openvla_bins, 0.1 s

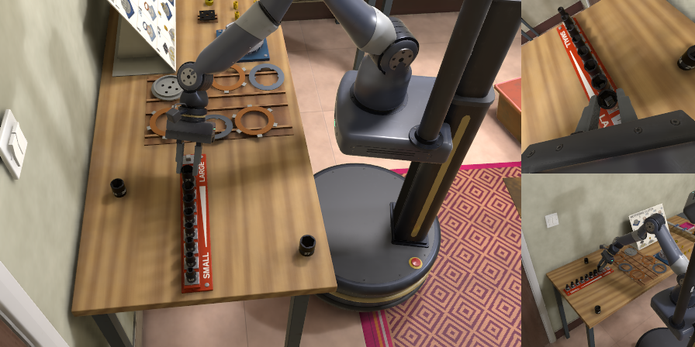R -178 -10 1249, -11 97 20, -99 -13 8, 29. Base. Camera 1045, 1 -62 -79

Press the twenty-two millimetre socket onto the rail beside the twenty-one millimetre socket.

128 131 132 128 129 127 2 128 128 128
